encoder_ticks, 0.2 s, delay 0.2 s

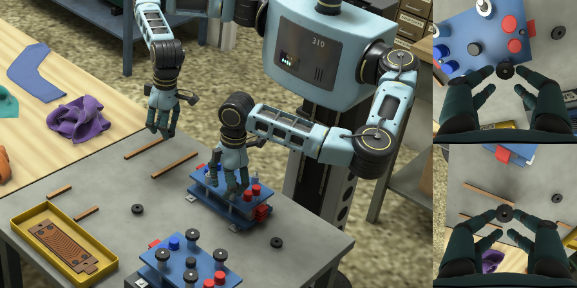R joints 92 53 -93 113 -90 88 -143, 437 -187 144, 0 0 -100, 92 39 0, 24, tips 19 -20 131, 19 20 131, -19 11 129, -19 -11 129. L joints 76 27 -80 99 -102 95 143, 449 56 111, -1 0 -100, 31 95 0, 34, tips 19 25 131, 19 -26 131, -19 -24 131, -19 25 131. Torso joints 743. Base. Camera 1441 819 1125, -63 -52 -58, -68 73 9
3094,2648,988,3336,1027,3047,425,24,19,-20,131,19,20,131,-19,11,129,-19,-11,129,2910,2350,1132,3173,888,3128,3670,34,19,25,131,19,-26,131,-19,-24,131,-19,25,131,743,0,0,2048

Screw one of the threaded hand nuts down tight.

3094,2649,988,3337,1027,3047,424,8,19,-12,128,19,7,127,-19,8,127,-19,-9,127,2894,2363,1150,3180,876,3142,3963,21,19,16,129,19,-14,128,-19,-14,128,-19,15,128,743,0,0,2048
